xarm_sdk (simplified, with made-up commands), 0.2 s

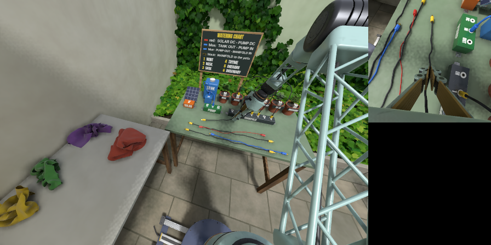R 890 58 53, -6 38 -92, 99 15 0, 5. Base. Camera 56 235 782, 65 22 -73, 31 -95 0
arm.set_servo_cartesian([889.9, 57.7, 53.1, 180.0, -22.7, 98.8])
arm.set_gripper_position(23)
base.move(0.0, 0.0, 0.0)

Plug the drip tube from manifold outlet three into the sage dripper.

arm.set_servo_cartesian([893.0, 95.2, 50.1, 180.0, -22.6, 97.9])
arm.set_gripper_position(0)
base.move(0.0, -0.2, 0.0)
